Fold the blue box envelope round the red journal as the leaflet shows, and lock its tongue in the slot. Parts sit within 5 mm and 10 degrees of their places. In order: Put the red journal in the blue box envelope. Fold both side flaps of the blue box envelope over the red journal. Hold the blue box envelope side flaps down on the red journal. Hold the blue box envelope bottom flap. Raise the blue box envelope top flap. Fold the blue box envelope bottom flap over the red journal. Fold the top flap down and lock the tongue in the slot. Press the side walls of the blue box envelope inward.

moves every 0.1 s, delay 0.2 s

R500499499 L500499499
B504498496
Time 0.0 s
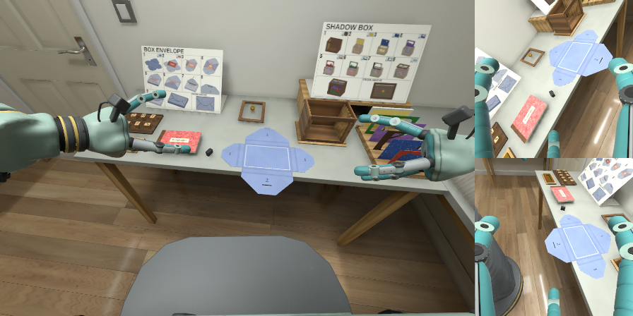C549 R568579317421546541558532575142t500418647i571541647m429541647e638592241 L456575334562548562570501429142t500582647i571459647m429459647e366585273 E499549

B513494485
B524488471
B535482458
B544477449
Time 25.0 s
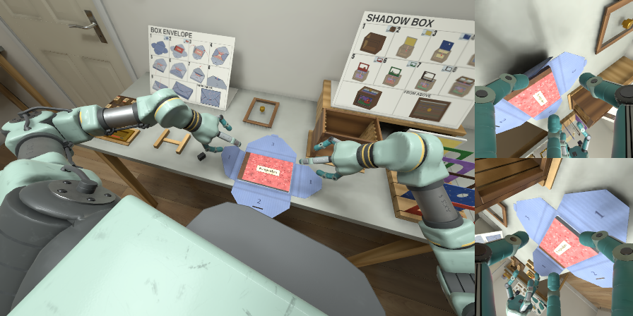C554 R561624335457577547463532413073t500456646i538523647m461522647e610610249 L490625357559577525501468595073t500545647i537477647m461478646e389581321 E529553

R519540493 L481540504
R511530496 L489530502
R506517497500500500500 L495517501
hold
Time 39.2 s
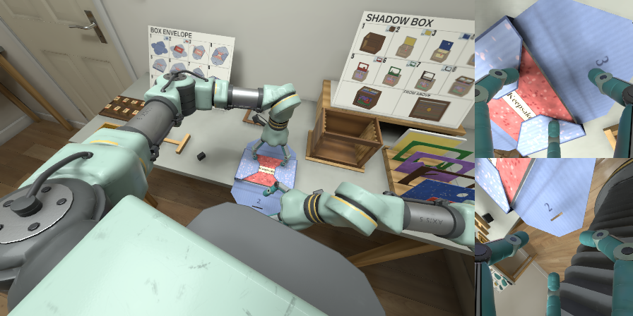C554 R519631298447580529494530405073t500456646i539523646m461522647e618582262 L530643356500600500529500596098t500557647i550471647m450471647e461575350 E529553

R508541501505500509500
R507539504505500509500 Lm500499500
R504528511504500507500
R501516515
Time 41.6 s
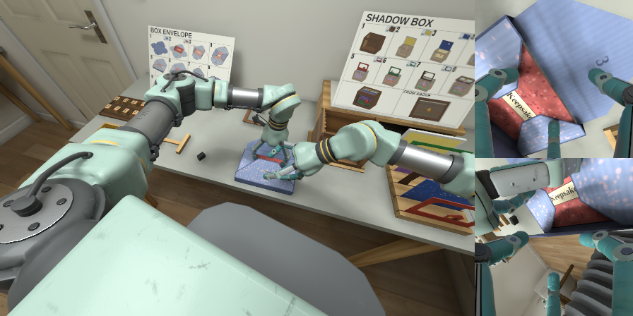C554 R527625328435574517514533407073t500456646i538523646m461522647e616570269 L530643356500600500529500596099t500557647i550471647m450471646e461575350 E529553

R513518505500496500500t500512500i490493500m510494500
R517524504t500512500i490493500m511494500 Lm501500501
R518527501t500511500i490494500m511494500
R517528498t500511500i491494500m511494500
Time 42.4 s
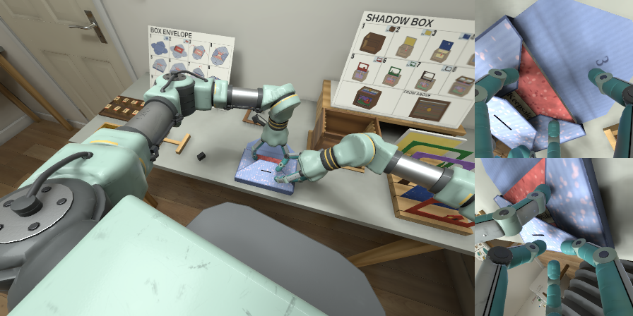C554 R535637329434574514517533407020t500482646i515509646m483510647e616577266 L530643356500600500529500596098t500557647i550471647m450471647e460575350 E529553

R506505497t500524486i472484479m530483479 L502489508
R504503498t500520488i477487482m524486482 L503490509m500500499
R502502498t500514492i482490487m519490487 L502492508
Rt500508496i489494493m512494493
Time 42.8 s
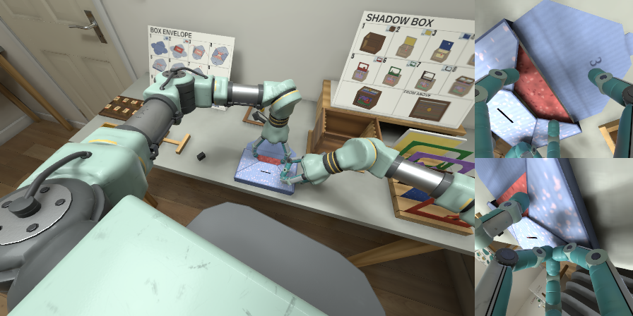C554 R537640328434574514517533407000t500492642i505502640m494502640e617579265 L530640358500600500529500596098t500557647i549471647m451471647e461573350 E529553

Rt500502499i496498498m504498498
R500499499t500497502i503502502m497502502 L500498500
Rt500495502i506504503m494504503
Ri506504503 Li501500500
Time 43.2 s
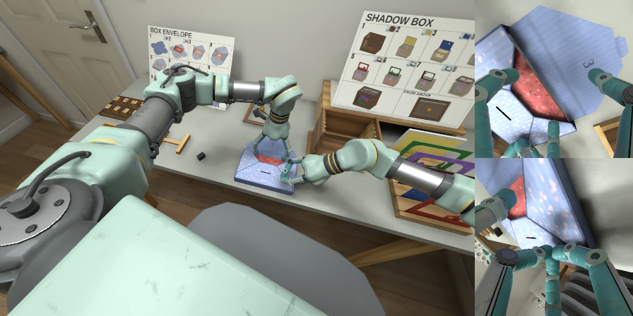C554 R538640328434574514517533407000t500491643i506502641m494502642e617579264 L531639360500600500529500596098t500557647i549471647m451471646e461572350 E529553

Rt500501499i500501500m501500499 L500497501500501499500t500496500i497502500m504503500
Rt500510495i490495494m512494493 L500491509499507493500t500489500i490506500m510506500
Rt500517491i482490487m520489486 L500485518498514486500t500489500i490506500
R499500499t500515491i483491487m518490486 L497480525498520480500t500499500i496502500m504503500
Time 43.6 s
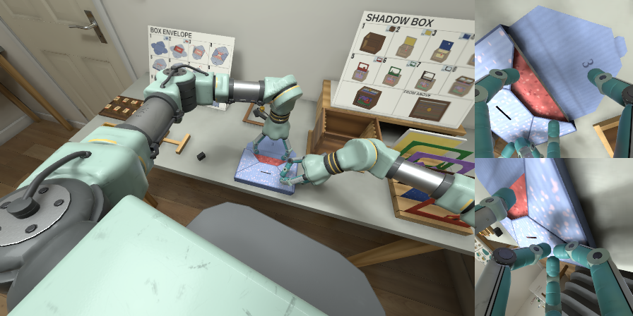C554 R538640328435574514517533407004t500488644i508503642m491504643e617579264 L531639360500600500529500596094t500555647i548472647m453473646e461572350 E529553

Rt500508496i490495494m511494493 L496479529498523477500t500488498i483510497m517510497
Rt500501499i497499499m503499499 L495481531498524476500t500496499i495503499m505503499
R499500499t500494502i506503503m495503503 L497485531497524476500t500486498i485509497m515508497
Rt500494502i506503503m494503503 L498490532498524476500t500504501i507496501m493496502
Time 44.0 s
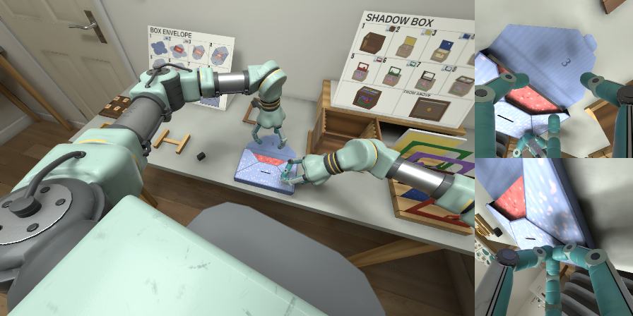C554 R538640328435574514517533407000t500492643i505502641m494502641e617579264 L531633368521598495548494587064t500543646i534480646m466481645e453572351 E529553

Rt500496502i505503503 L499495532498524476500
Rt500505498i496498498m506497497 L500500532498524476500
Rt500514493i486493491m517491489 L500503530498523477500
Rt500518490i481490486m521489484 L500503521499516483500
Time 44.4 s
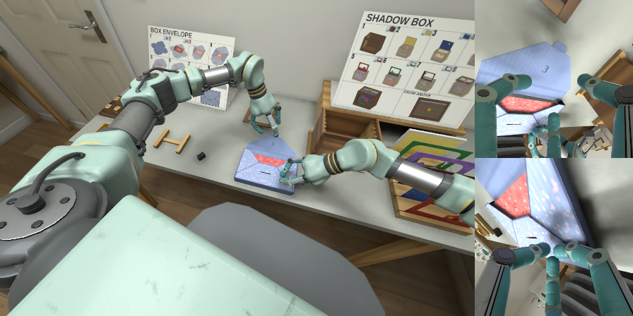C554 R538640328435574514517533407007t500486645i508503643m489505644e617579264 L531630378542589483567482572069t500544647i537479646m463479647e447575350 E529553

Rt500511494i487493491m514493490
Rt500504498i495497497m506497496
Rt500497501i503501502m498502501
Rt500494502i507504503m494504503
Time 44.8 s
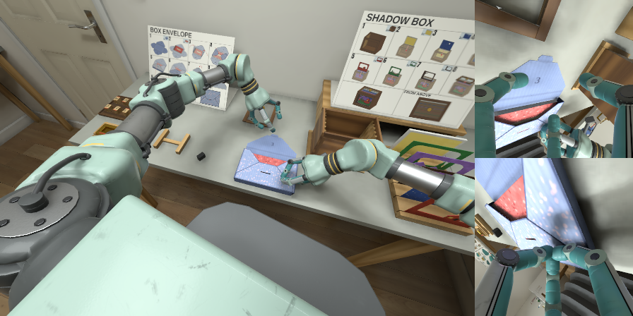C554 R538641328435574514517533407000t500492643i505502641m494502642e617579264 L532631385554580473574470560074t500545647i539478646m461478647e451578349 E529553

Rm495503503
Rt500501500i501501501m500500501 L500506497501500502500
Rt500509496i491495495m511494493 L501517495502501505500
Rt500517491i482490488m521489485 L501526493503501507500
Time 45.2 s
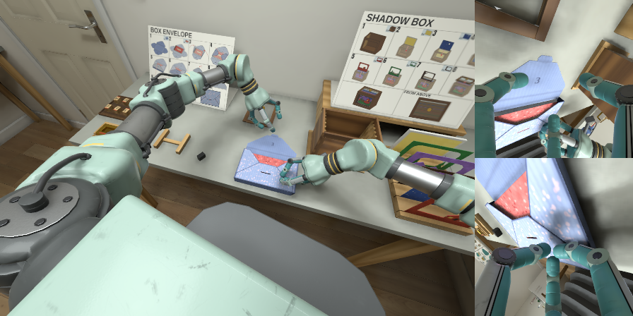C554 R538640328435574514517533407007t500486645i508503643m489505644e617579264 L532631385554580474574470560074t500545647i539478646m461478647e451578349 E529553

Rt500515491i483491487m519490486 L501527494503500507500
Rt500507496i491495494m510495494 L501521494503500505500
Rt500501499i498499499m502499499 L502512495
Rt500494502i506504503m494504503 L502505495
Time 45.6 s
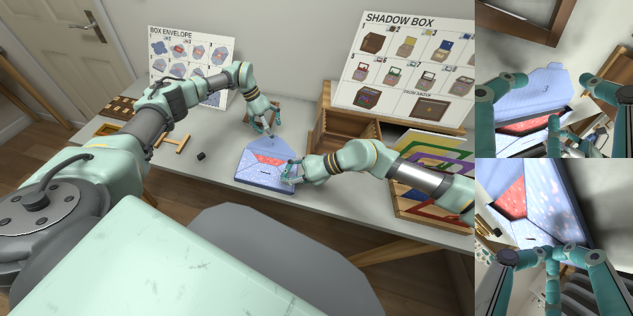C554 R538641328435574514517533407000t500492643i505502641m494502641e617580264 L532639384548584475576473559074t500545647i539478646m461478647e453580349 E529553

Rt500495502i506504503 L503501495
Rm496503502 L503499495
Rt500505498i496498498m506497497 L503499495
Rt500514493i486493491m517491489 L503497496500500499500
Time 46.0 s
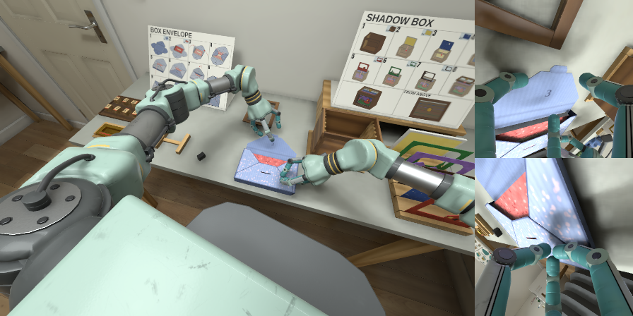C554 R538641328435574514517533407006t500487645i508503643m489505644e617580264 L533641383547585476577474558074t500545647i539478646m461478647e453581348 E529553

Rt500518490i481490486m522488484 L502494497
Rt500511494i487493491m514492490 L500489497499500497500
Rt500504498i494497497m506497497 L499483496498500496500
Rt500492503i509505505m492505504 L498479494497500494500i498500501
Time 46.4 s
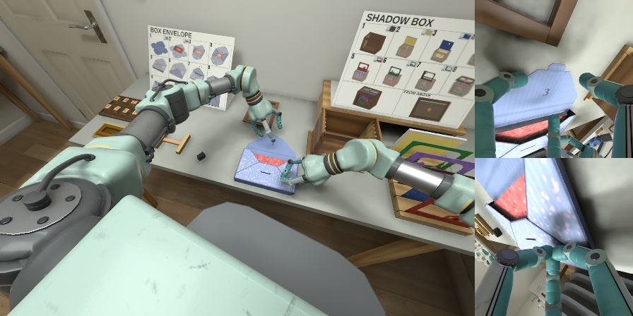C554 R538641328435574514517533407000t500492643i505502641m494502641e617580264 L533641382548585476577473558074t500545647i540477646m461478647e453581348 E529553

Rt500494502i506504503m494503503 L497476491496500493500
L496474489496500493500
Rt500505498i497498498m506497497 L495473487497500494500i499500500
Rt500513494i488493493m516492491 L495473485498500495500
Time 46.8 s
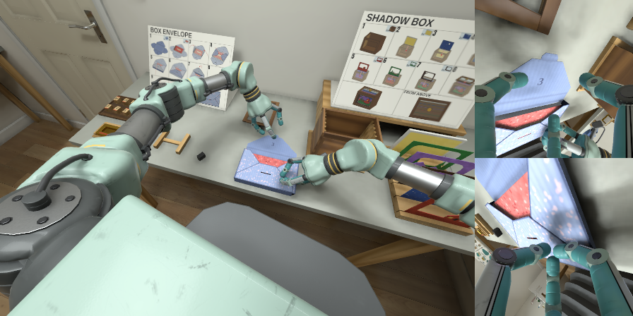C554 R538640328434574514517533407007t500486645i508503643m489505644e617580264 L533635380553581474575470559074t500545647i539477647m461478647e450580349 E529553

Rt500518490i481490486m522488484 L494474482
Rt500511494i487493491m514492490 L494475480499500498500
Rt500504498i494497497m506497496 L494476478499500499500
Rt500497501i503502502m498502501 L495485487
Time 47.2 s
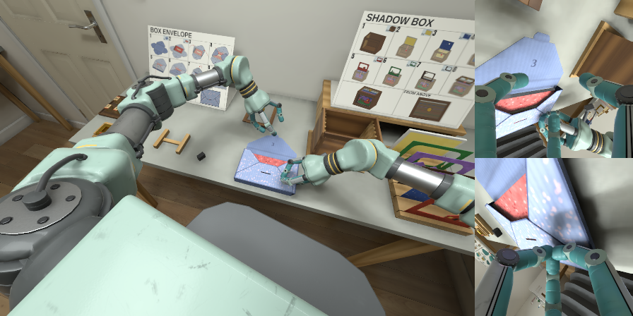C554 R538641328435574514517533407000t500492643i505502641m494502642e617580264 L531626376557577472573468560073t500545647i538477647m461478647e443579348 E529553

Rt500495502i506504503m495503503 L497498504
L499514521
Rt500501500i501501501m500501500 L502528529
Rt500508496i493497496m509495494 L504537528
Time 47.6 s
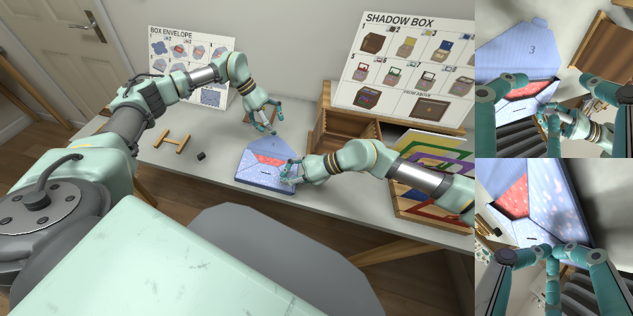C554 R538640328435574514517533407004t500488644i508503643m491504644e617580264 L530623374557577472573468560073t500545647i538477647m461478647e439578348 E529553

Rt500513493i486492491m516491489 L505543520
Ri488493492m513493491 L503537512
Rt500503499i496498498m505498498
Rt500496502i504503503m497503503 L500510501
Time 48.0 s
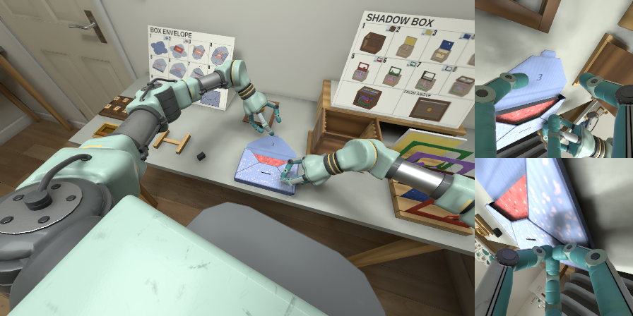C554 R538641328435574514517533407000t500492643i505502641m494502642e617580264 L531635382557576471573468560073t500545647i538477647m461478647e447581348 E529553

Rt500495502i506503503m495503503
Ri505503503m497503502
Rt500503499i498499499m504498498
Rt500510496i491496495m511494493
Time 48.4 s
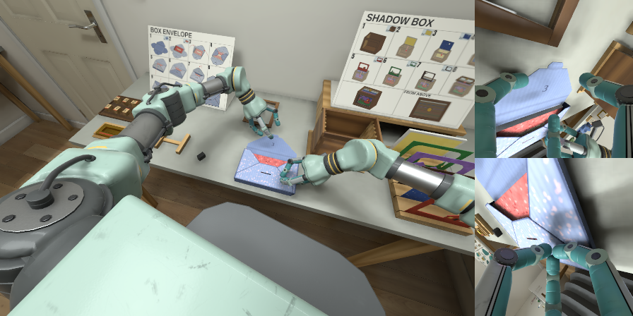C554 R538641328435574514517533407004t500488645i508503643m491504644e617579264 L531639383557577471573468560073t500545647i538477647m461478647e451583348 E529553

Rt500512494i488494492m514492491
Rt500506497i493497496m508496495 L501499498502500504500
Rt500499500i501501501m500501500 L503500498504501508500
Rt500493503i508505505m493505504 L504501498506501510500
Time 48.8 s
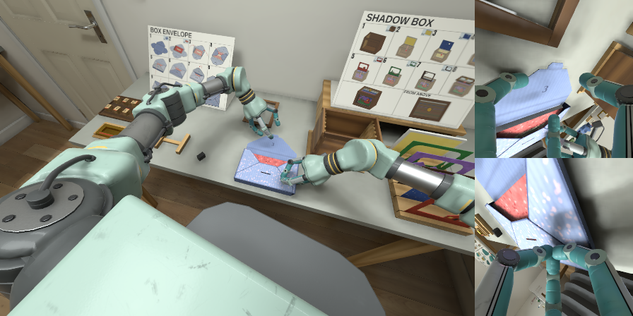C554 R538641328435574514517533407000t500492643i506502642m494502642e617580264 L531639384557577471573468560073t500545647i538477647m461478647e451583348 E529553

Rt500497501i504503502m497502502 L504503498505501510500
Rt500501500i501501501m501500500 L504503497504500507500
Rt500506497i495498497m508496496 L504501496
Rt500508496i492496495m511494494 L503500495
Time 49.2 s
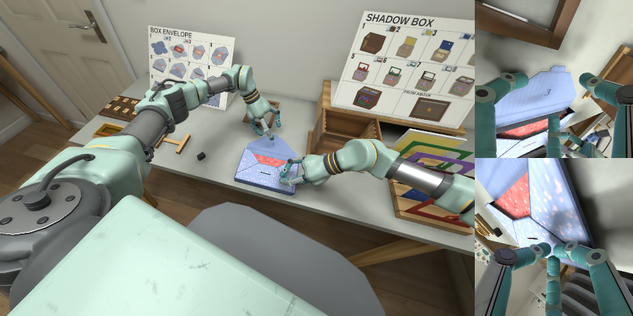C554 R538640328434574514517533407006t500487645i508503643m490505645e617580264 L532641384549584475577473558073t500545647i538477647m461478647e453581348 E529553

Rt500506497i493497496m508496495 L502499495
Rt500502500i498500500m503499499 L502499496
Rt500497502i503503503m497502502 L502498496
Ri503502502 L502496496499500499500
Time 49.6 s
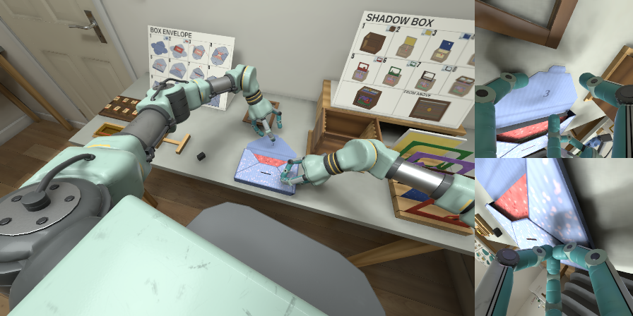C554 R538641328435574514517533407000t500491643i506502642m494503643e617580264 L533641383547585476577473558073t500545647i538477647m461478647e454581349 E529553

Rt500496502i506504504m495503503 L501492496
Ri506505504 L500488496499500497500
Ri507505504 L499484496498500496500
Ri507505503 L498482495497500495500i499500499
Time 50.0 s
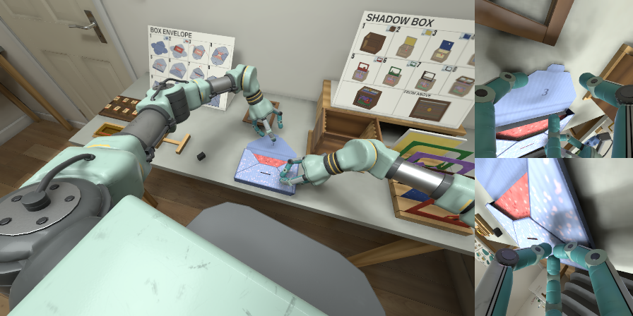C554 R538640328434574514517533407005t500487646i508504644m490505646e617580264 L534640382548584476577473558074t500545647i540477647m461478647e454581349 E529553

Ri507506503 L498481494497500494500i499500499
Ri508506503 L498484494i498500499
Ri508506504
L500496497499500499500i497500500
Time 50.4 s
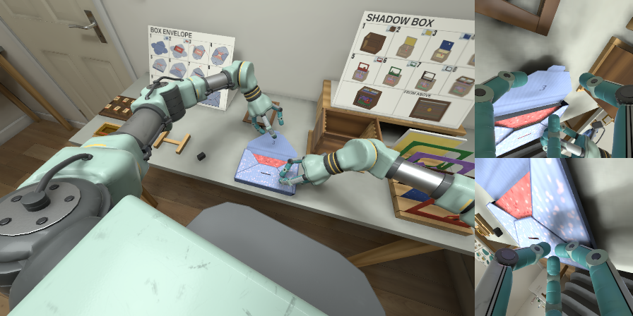C554 R538640328434574514517533407009t500486646i509505645m488506647e617579264 L533635381552581474575471559075t500545647i541478646m461478647e451580349 E529553

Ri509506504
Li496499500
hold
Ri509506504 L500493495499500499500
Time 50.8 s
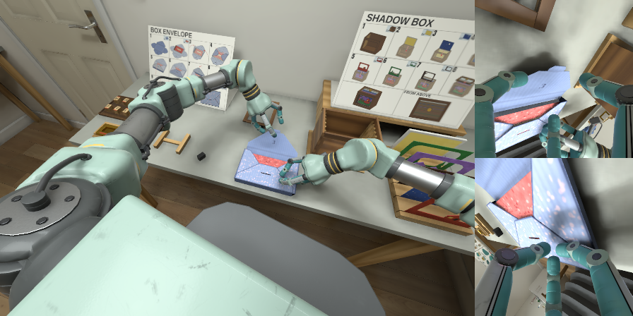C554 R538640328435574514517533407009t500486646i510506646m488506647e617579264 L533634381554580473575470559075t500545647i541478646m461478647e450580349 E529553

Ri510506504 L498484490499500497500
L497476485498500496500i495499500
Ri511505504 L495472480498500496500
L495473476i494498500
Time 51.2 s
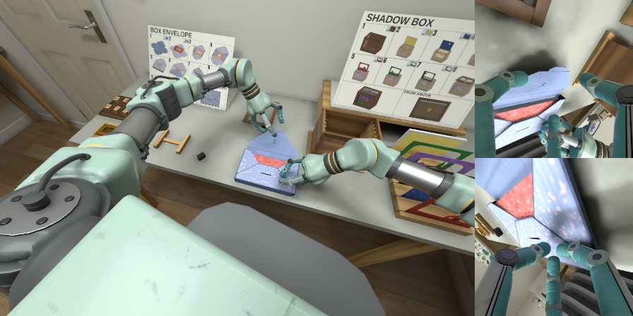C554 R538640328435574514517533407010t500486646i509507646m488506647e617579264 L533631379555579472574469559075t500545647i541478646m461478647e448579349 E529553

Ri512504504 L494474474i496499500
L495483485499500499500i501501500
L497497504i503501500
Ri512505504 L499514521
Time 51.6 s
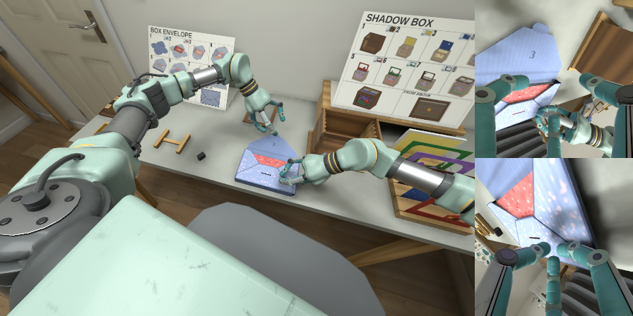C554 R538640329435574514517533407010t500486646i510507646m488506647e617579264 L531623373557577471574468560072t500545647i536477646m461478647e441578349 E529553

L502528530
Ri512505504 L504536528
L505542520
Ri513504504 L503537511
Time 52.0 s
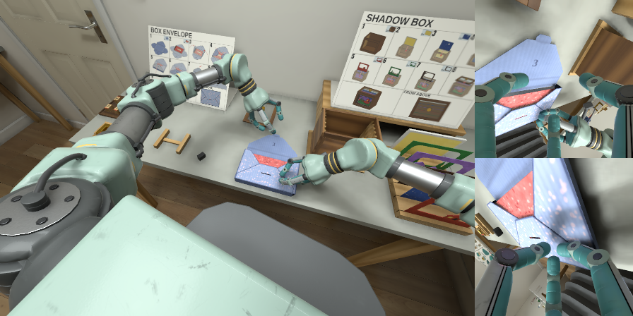C554 R538640329434574514517533407010t500486646i510507646m488506647e617579264 L531628379557576470574468560073t500545647i539478646m461478647e444578349 E529553

L502524505
Ri514504504
hold
hold
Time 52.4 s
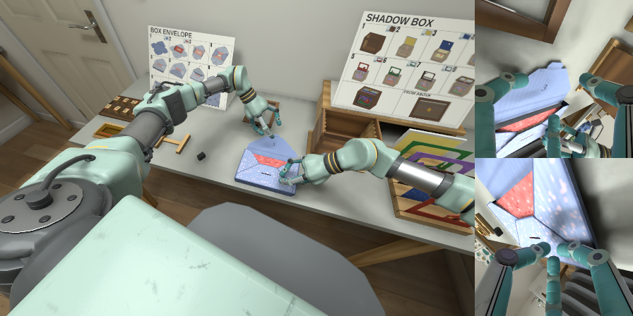C554 R538640328434574514517533407010t500486646i510507646m488506647e617579264 L532639383557576470574468560073t500545647i539478646m461478647e452583348 E529553

hold
Ri514504505 L503502497504500506500
L505504495506500511500
L507504493506500511500
L507501493
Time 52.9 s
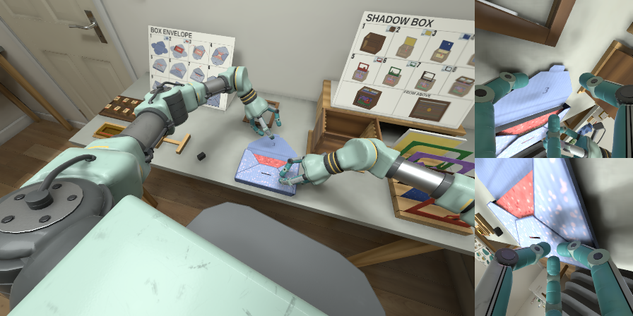C554 R538640328434574514517533407010t500486646i511507646m488506647e617579264 L533640383555579472574469559073t500545647i539478646m461478647e452583348 E529553

L505496494500499501500
L502492496498498496500
Ri515504505 L499486497496497492500
L496482497495496488500
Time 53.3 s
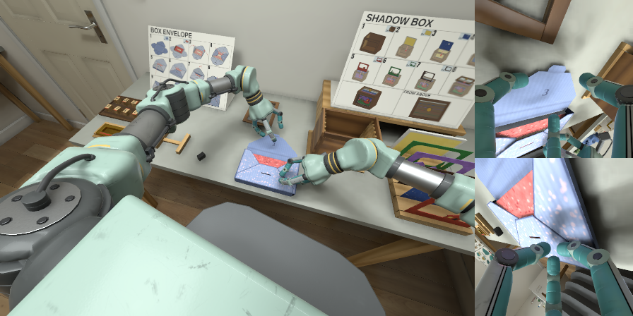C554 R538640328434574514517533407010t500486646i511507646m488506647e617579264 L534640382549583475576472558074t500545647i539478646m461478647e454581349 E529553

L495478496494495486500
L494477494493495486500i498500500
L494475492494496486500e477511494
L494474488494496487500i496499501e477511494
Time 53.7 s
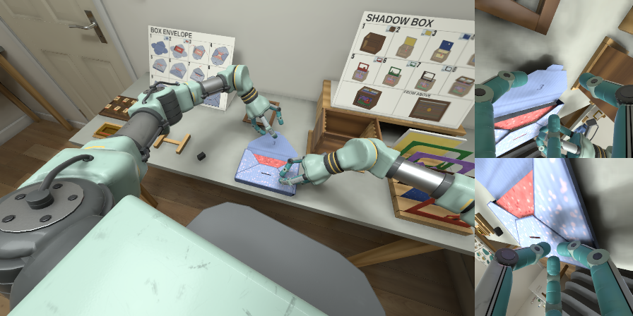C554 R538640328434574514517533407011t500486646i511507647m488506647e617579264 L534635381560575473570467563075t500545647i541478646m461478647e448583348 E529553

L494474484495497489500i495499500e476510493
L494474481496498492500i493499500
L495475476497499495500i492498500
Ri515504504 L495477475i492498500
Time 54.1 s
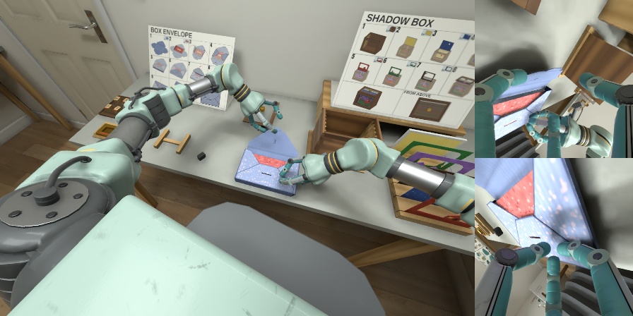C554 R538640328434574514517533407011t500486646i511507647m488506647e618579264 L532626378571565472562461568076t500545647i543479647m461478647e440586346 E529553

L497483480i494498500
L499490488
hold
hold
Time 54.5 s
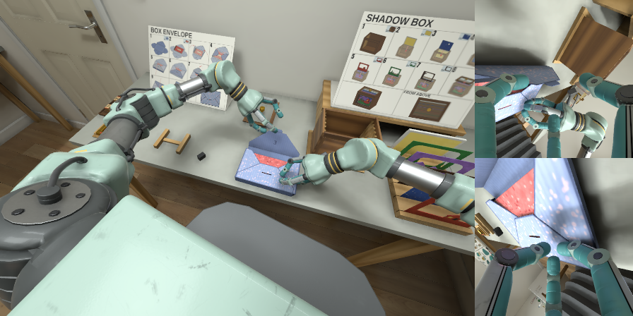C554 R538640329434574514517533407011t500486646i512506646m488506647e618579264 L530620372573562472560461569073t500545647i537476647m461478647e432585345 E529553

Li499501500
Ri515505505 Li500501500
L501501504501501502500
L503505512503503505500i501500500
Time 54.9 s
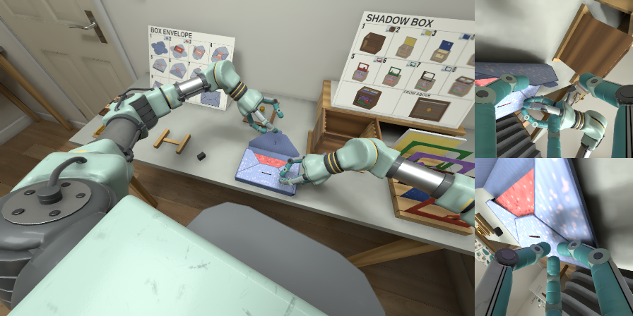C554 R538640329434574514517533407011t500486646i512506646m488506647e617579264 L530619371573562471560461569072t500545647i536477647m461478647e431585345 E529553

L505510520504504508500
R500502499 L507517523504504509500i502500500
R500501499 L508523522503502508500
L507528519503501507500
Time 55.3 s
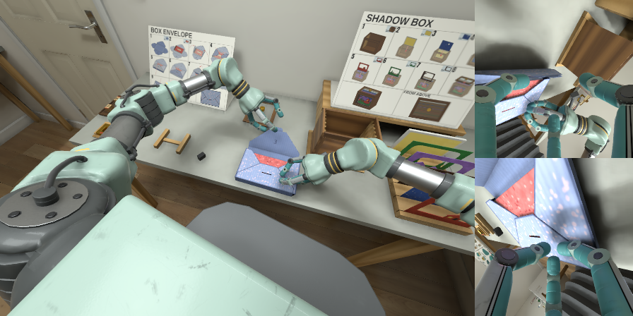C554 R538640329435574514517533407011t500486646i512507646m488506647e618579265 L531622375569566471564462567073t500545647i537477647m461478647e435584346 E529553

L506531514503500506500i501500500
Ri514505505 L505533509503499505500
L504529504502499504500
L503518501
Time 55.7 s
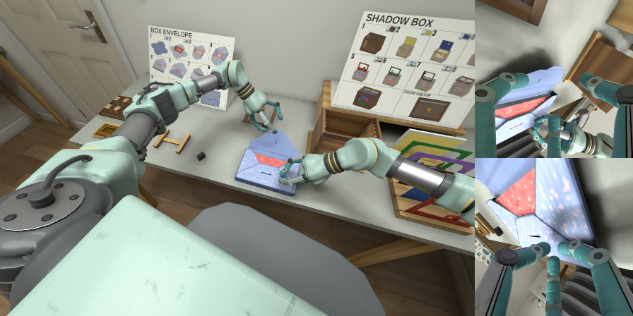C554 R538640328434574514517533407011t500486646i512507647m488506647e617579264 L533631382563572472568466565073t500545647i538478647m461478647e445583348 E529553

hold
Ri513504504
hold
Ri512504504
